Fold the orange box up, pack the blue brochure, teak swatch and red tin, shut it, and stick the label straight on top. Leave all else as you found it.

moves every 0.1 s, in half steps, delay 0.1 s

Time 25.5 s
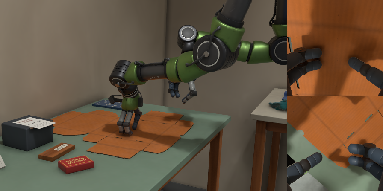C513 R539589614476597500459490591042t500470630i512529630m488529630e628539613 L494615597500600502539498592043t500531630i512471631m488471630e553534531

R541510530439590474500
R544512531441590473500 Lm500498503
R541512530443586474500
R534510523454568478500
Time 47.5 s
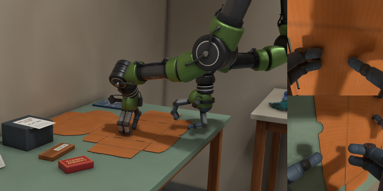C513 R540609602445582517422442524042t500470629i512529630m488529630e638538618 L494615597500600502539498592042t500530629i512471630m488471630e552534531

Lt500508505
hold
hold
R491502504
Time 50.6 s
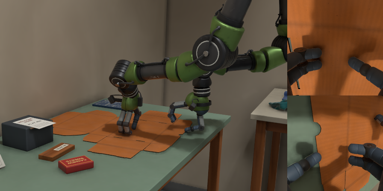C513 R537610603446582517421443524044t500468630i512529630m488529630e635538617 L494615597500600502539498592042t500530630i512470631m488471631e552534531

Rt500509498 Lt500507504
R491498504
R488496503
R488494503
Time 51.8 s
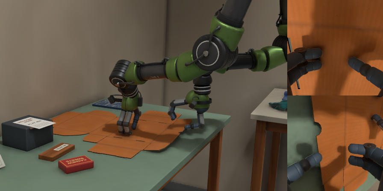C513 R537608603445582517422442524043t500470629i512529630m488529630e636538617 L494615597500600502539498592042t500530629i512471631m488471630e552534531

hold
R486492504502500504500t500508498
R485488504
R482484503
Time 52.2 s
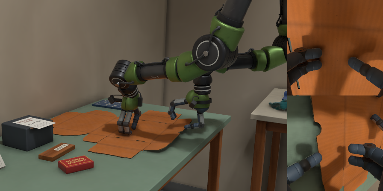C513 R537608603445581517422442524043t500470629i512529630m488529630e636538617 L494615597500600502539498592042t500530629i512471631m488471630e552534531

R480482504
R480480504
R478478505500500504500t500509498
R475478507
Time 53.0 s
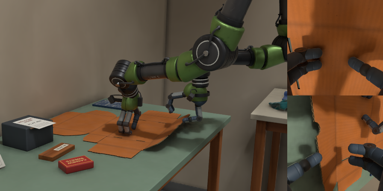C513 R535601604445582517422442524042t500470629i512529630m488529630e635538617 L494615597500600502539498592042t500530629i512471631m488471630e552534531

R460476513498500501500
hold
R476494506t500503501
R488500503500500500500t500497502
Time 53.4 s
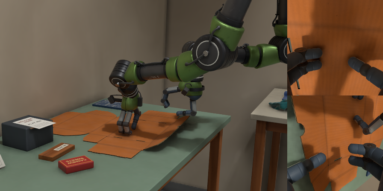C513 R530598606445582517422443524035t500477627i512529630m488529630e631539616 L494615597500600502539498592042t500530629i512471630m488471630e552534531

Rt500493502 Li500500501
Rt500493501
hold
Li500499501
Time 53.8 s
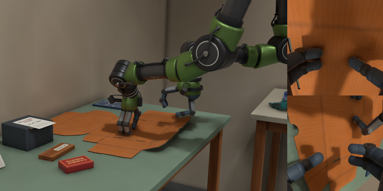C513 R529598606445582517422443524041t500471629i512529630m488529630e631539615 L494615597500600502539498592042t500530629i512471630m488471630e552534531

Lt500506505
R500502500
Lm500493504
hold
Lm500494504
hold
Lt500507505
Li500499501
R511504495
R536510487500498500500
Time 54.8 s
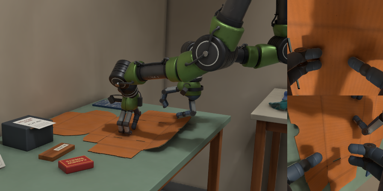C513 R530598606445582517422443524042t500470629i512529630m488529630e631539616 L494615597500600502539498592042t500530630i512471631m488471630e552534531

R555520481
R565530479
R552544484500498500500
R529558492
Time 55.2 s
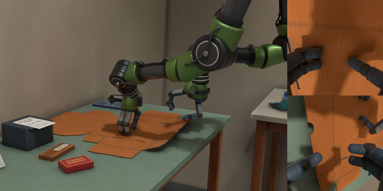C513 R537600603445582517422442523042t500470629i512529630m488529630e637538617 L494615597500600502539498592042t500530630i512471631m488471630e552534531

R503560501
R480548509 Lt500508505
R466530512
R461514515
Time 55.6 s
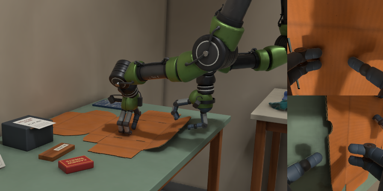C513 R539609603445582516421442523042t500470629i512529630m488529630e638538618 L494615597500600502539498592042t500530630i512471631m488470631e552534531

R464500513
R472484510
R478470509
R477460508
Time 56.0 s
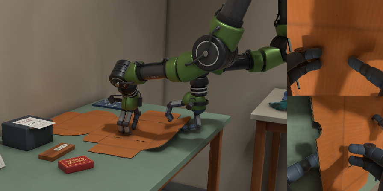C513 R534610605445582516421443523042t500470629i512529630m488529630e634539616 L494615597500600502539498592042t500530630i512471631m488471631e552534531

R470456511 Lm500495504
R459454516t500501500 Lt500508505
R448456520 Lt500508504
R439462524
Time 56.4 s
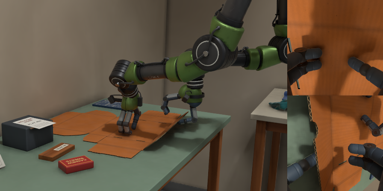C513 R530603606445582516421443523045t500467630i512529630m488529630e631539616 L494615597500600502539498592042t500530630i512471631m488471631e552534531

R431474527500502500500t500504499 Lt500508504
R429486533499502498500t500505499 Lt500508504
R436498538498506494500t500506499
R450504545498512490500t500506499
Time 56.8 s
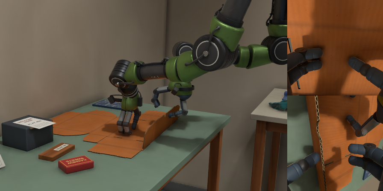C513 R521598610445582516421443523046t500467630i512529630m488529630e623539614 L494615597500600502539498592042t500530630i512471631m488471631e552534531

R461514545498514490500t500506498
R466524538498510490500t500506498 Li500498500m500494503
R475528528498506494500
R483520516t500503500 Lm500493503
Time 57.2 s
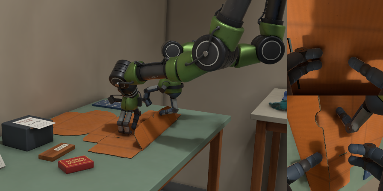C513 R514600617451585518420447529041t500471629i512529630m488529630e613539614 L494615597500600502539498592042t500531629i512471631m488471631e552534531

R501498497500498500500 Li500498501
R520468472502492504500t500500501 Lm500493504
R542448456503488507500t500500501
R564444451503488507500t500499501
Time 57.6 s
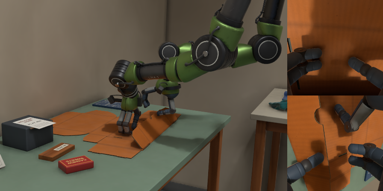C513 R513600617451586517420448529039t500473629i512529630m488529630e612539614 L494615597500600502539498592042t500530629i512471630m488471630e552534531

R575446466494502502500t500499501 Lt500507505
R576448489482524493500t500498501
R566458511465550485500t500498500
R554476525453570477500
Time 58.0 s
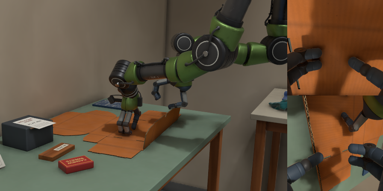C513 R524591611450585516420447530041t500472630i512529630m488529630e624539614 L494615597500600502539498592042t500530629i512471630m488471630e552534531

R547494528444582472500
R543504529442586471500
R541508530440588471500
R541510530440590471500
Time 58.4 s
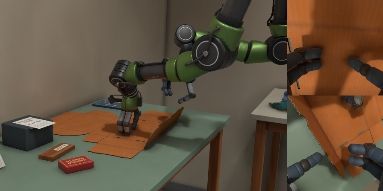C513 R533588615467594508437472572042t500470630i512529630m488529630e625539614 L494615597500600502539498592042t500530629i512470630m488471630e552534531

R542510532439590470500 Lt500508505i500499501
R544510531439590470500
R544510531439590470500
R544510531442590471500
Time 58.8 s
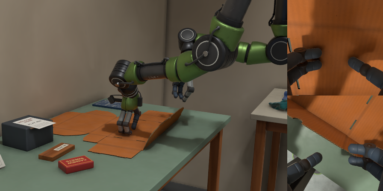C513 R541590619482598487479509597042t500470630i512529630m488529630e627539612 L494615597500600502539498592042t500530629i512470630m488471630e552534531

R537510525448578475500
R528508519462556482500
R515506511477534488500 Li500500501
R507502506
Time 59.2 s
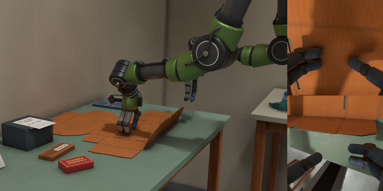C513 R547591623486593465526538589042t500470630i512529630m488529630e629539608 L494615597500600502539498592042t500530629i512470630m488471630e552534531

hold
hold
R498500501500500500500
hold
R498506501
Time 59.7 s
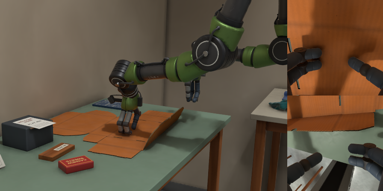C513 R549591624485591462533541585042t500470630i512529630m488529630e630539608 L494615597500600502539498592042t500530629i512470630m488471630e552534531

R500530500
R504558498
R504576500 Li500500502m500493505
R502576504501500502500
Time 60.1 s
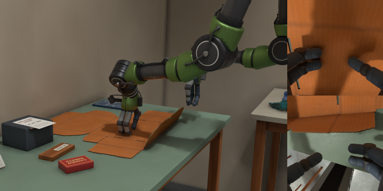C513 R549596624485591462533541585042t500470630i512529630m488529630e630539608 L494615597500600502539498592042t500530629i512470630m488471630e552534531

R485546520498500510500
R464510537495500519500 Lt500508505
R440482543498500527500 Li500500501m500493504
R424472537503500527500
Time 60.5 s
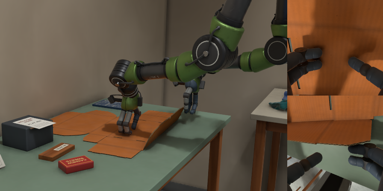C513 R546603627480590460530544585042t500470630i512529630m488529630e627539610 L494615597500600502539498592042t500530630i512471631m488471631e552534531

R411478516511500519500
R404488495516502506500
R408506472521502489500
R414522452525504472500
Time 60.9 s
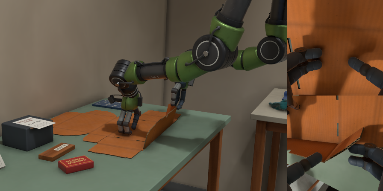C513 R532600630472589466526542587042t500470630i512530631m488529630e621539614 L494615597500600502539498592042t500530630i512471631m488471631e553534531

R427536436527504460500i500499500
R441540428527504456500
R465532424518502462500 Lm500492503
R486522426508500473500
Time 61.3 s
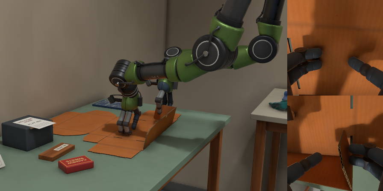C513 R521605620491598480535522591043t500470630i512529631m488531631e613539618 L494615597500600502539498592042t500530630i512471631m488471631e553534531

R501514436m500498500 Li500499500
R508510453 Li500500501
R507506471m500498500 Lt500508504i500500501
R504504485m500498500 Li500500501
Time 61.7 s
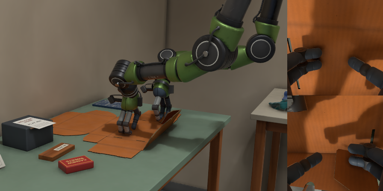C513 R521608611500598482536517592042t500470630i512529631m488530631e609539617 L494615597500600502539498592042t500530630i512471631m488471631e553534531

Li500500501
Li500500501
Li500500501
Li500500501
R495498519501502502500 Li500500501
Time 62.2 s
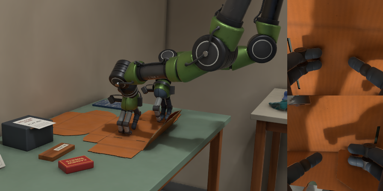C513 R522608609500598481536517592042t500470630i512529631m488529631e610539617 L494615597500600502539498592042t500530629i512471631m488471630e553534531

R489494550502502506500 Li500500501
R492478573500502515500 L507512480i500500501
R504458576493500525500 L501472461i500500501
R511432561490500526500 L492436436i500499500
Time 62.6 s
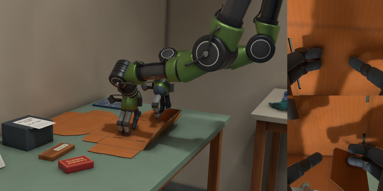C513 R521606617495598481536519591042t500470630i512529631m488528631e610539617 L493615597500600502539498592046t500533631i512471631m488469631e553534531

R506406539494500516500m500501500 L485406415t500501501i500502499m500497501
R480414515507500501500 L486392402501502502500t500486495i500508497m500510497
R444452496525500487500 L498400390504500498500t500495496i500500499m500505497
R418504481534500479500 L527420395513500494500t500495497i500498500m500505497
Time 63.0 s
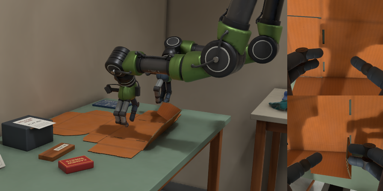C513 R520593624487597480535523591042t500470630i512529631m488529631e614539617 L491601584500600501540499592043t500531631i512474630m488468632e558537525

R412548472536500478500 L567446408523498488500m500501499
R429578472527500482500 L604468423532498484500
R455594471518500490500 L628480434539496483500
R479592476 L638492441540496483500
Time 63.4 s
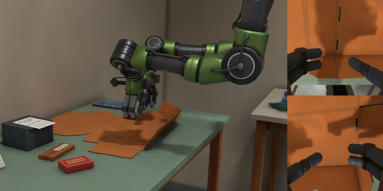C513 R507601620500600498536502593042t500470630i512529631m488529631e599537619 L501593569506599514538485591042t500530630i512471630m488471631e570539516

R491580480 L638508445540496483500
R496566486 L614534456533498486500
R497552488 L573562473522498491500
R497538493 L533572486513500494500
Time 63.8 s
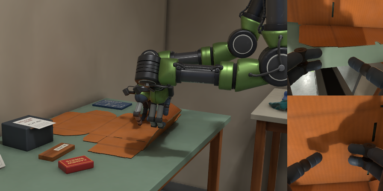C513 R505613617500600500536500593042t500470630i512529631m488529631e593535619 L522595561513593535534463586042t500530630i512471630m488471631e591538510

L502562495509500501500
L473534498511500506500
Rt500497502i500500501 L448502501516500513500
L430480510519500518500
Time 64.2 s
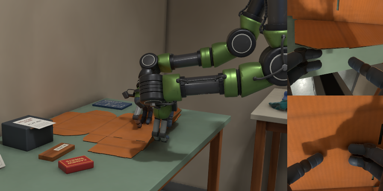C513 R504615616500600500536500593040t500472628i512529630m488529630e592534619 L522603560513590541534457584042t500530630i512471630m488471631e592538510

Rt500496503i500500501 L421472525515500524500
L428478544505500522500
Rt500495504m500500502 L438490564491498515500
Ri500500502 L455506578477498503500
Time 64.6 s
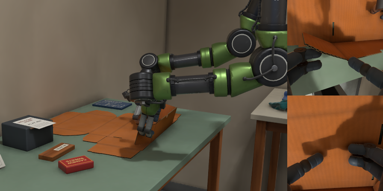C513 R504615616499600500536500593040t500472628i512529630m488529630e592534619 L511600565503588547539456581043t500530630i512470631m488471631e586539511

Rt500494504 L472520588465496495500i500501500
Rt500494504 L489532592456496488500
L506536591452498486500
Rt500493505 L521532580459498485500
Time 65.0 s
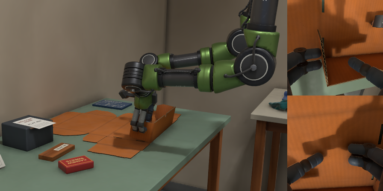C513 R504615616499600500536501593040t500472628i512529630m488529630e592534619 L506603578505596529537472588043t500530630i512470630m488470631e576539513

Rm500500502 L537524567474500485500
Rt500492505 L543516549486500488500
Ri500501501 L540510533m500502500
Rt500491504 L528506519m500503499
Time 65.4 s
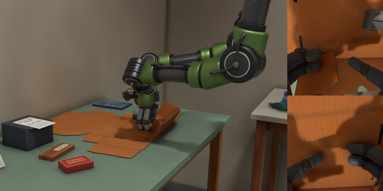C513 R504615616499600499536501593040t500472629i512529631m488529631e592534619 L512607588512598514535483592043t500530630i512471630m488469631e569539518

L517504508
Rt500490504
Ri500502501
Rm500501501 Lm500501500
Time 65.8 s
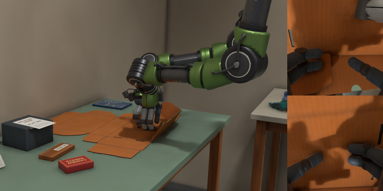C513 R504615616499600499536501593040t500471629i512528631m488529631e592534619 L515608590513598513535483592042t500530630i512471630m488472630e570539518

Rt500490504
Rt500489504
Rm500502501 Lm500500501
Ri500503501 L498502501
Rt500488504
Lm500499500
L498502501m500499500
Ri500503501m500503501
Rt500488505
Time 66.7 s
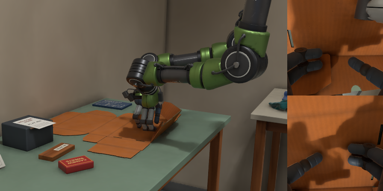C513 R504615616499600499536501593041t500470629i512529631m488528631e592534619 L514608590513598513535483592042t500530630i512471630m488471631e570539518

hold
L494500496
L472496480502498506500m500499500
L450486459506498508500
R504518498 L445464443516498513500
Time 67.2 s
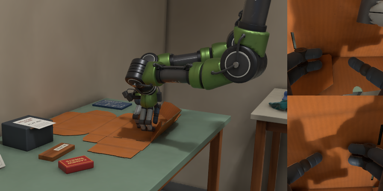C513 R504615616499600499536502593042t500470629i512529631m488529630e592534619 L512608589511598514535483592042t500530630i512471630m488471631e570539518

R502510499t500488505 L453438437525500513500
R501472506 L455408450523500512500
R496428517 L440392467513500510500
R491398541499502503500i500499500m500499500 L408412478504500509500
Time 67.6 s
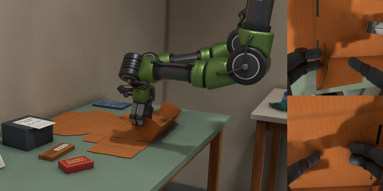C513 R504613617500600499536501593051t500462633i512531631m488531631e592535619 L504597580505597526536474590042t500530630i512471630m488470631e573539515

R489390570495500509500t500506497i500498499 L379446482498500512500
R489418602491500515500t500510496m500498499 L360484484497500512500
R486448626486498519500t500510496 L353510482495500513500
R484474640485498522500 L363542480496500511500
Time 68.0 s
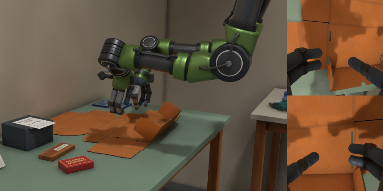C513 R501598628494600496536506593047t500466631i512530631m488529631e594535622 L484589577499597526537476590042t500530630i512471630m488470631e562538518

R481492643483498522500 L379570478497500508500
R477516629487498521500 L405582477
R475538609491500515500 L430576480
R478548575495500509500 L460550487
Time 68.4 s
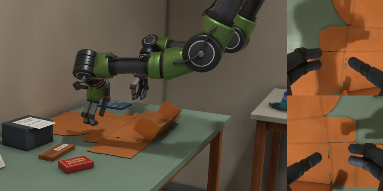C513 R497598650483598487533518592043t500469630i512530631m488529631e589532631 L465600574496597524538479590042t500530630i512471630m488470631e544533522

R481544547498500505500 L482526493
R490528522
hold
R501504502
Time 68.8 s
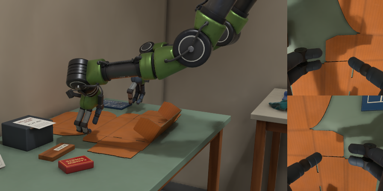C513 R494604658480597485533521592043t500469630i512530631m488529631e582527639 L461605573495597524538479590042t500530630i512471630m488470631e538530523

hold
hold
hold
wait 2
R506496498 L504498498
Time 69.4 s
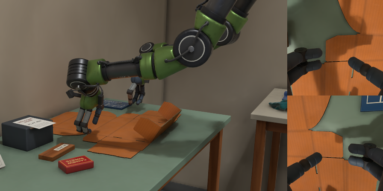C513 R494605658480597485533521592043t500469630i512530631m488529631e581526639 L461605573495597524538480590042t500530630i512471630m488470631e537530523

hold
L504498498
hold
hold
R501514497 L503514501
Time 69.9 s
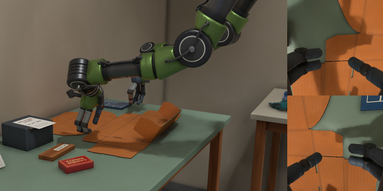C513 R495604658480597485533521592043t500469630i512530631m488529631e582527639 L461605573495597524538480590042t500530630i512471630m488470631e538530523

R500530496 L501530502
R500540496 L501540502
R500540496 L500540500
R499538494 L501538502
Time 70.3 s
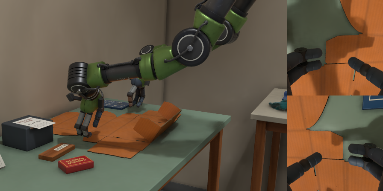C513 R494608658480597485533521592043t500469630i512530631m488529631e580526640 L461608573495597524538479590042t500530630i512471630m488470631e536529523

R499532494 L503532503
R500520489 L506520508
R498510486 L509510511
R497502484 L508502514
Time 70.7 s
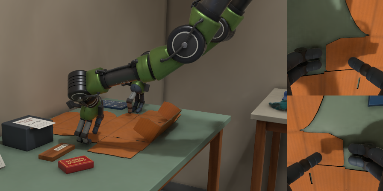C513 R494614657480597485533521592043t500469630i512530631m488529630e577523641 L461614574495597524538479590042t500530630i512471630m488470631e533527524

R497500482 L509502516
R498500486 Lm500501500
R498498490m500501501 L505498507m500501501
R499488494 L504488505
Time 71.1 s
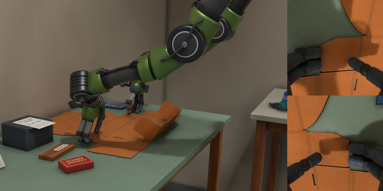C513 R493614655480597486533520592043t500469630i512530631m488529630e577524640 L462614576495597524538480590043t500530630i512471631m488470630e533527525

R499474494 L505474507503500501500
R497458488501500502500 L507458510
R497446482502500504500m500497500 L511444515502500504500
R492434466m500495499 L516434528502500506500m500504499
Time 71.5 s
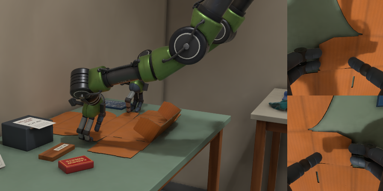C513 R492611654480597486533520592045t500469630i512530631m488533632e579525639 L462611577495597524538479590044t500530630i512471631m488468632e536528525

R487430454501500506500m500493499 L523430543m500506498
R479434437m500491498 L527436562504500505500m500508498
R473448422499500507500m500489498 L532448575m500511497
R469472413492500508500m500487497 L536470585512502502500m500512498
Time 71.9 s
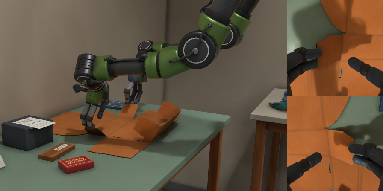C513 R490600649477597487532520593047t500469630i512530631m488537632e584529634 L464600582492597525539480590046t500530630i512471631m488464631e542531525

R470498410487498510500m500488499 L539496586517504499500m500511499
R475530421480496513500m500493501 L533528573524504496500m500506501
R482552438476496515500m500499503 L529550557526504495500m500500503
R491564458477496517500m500504504 L520564537528504494500m500496504
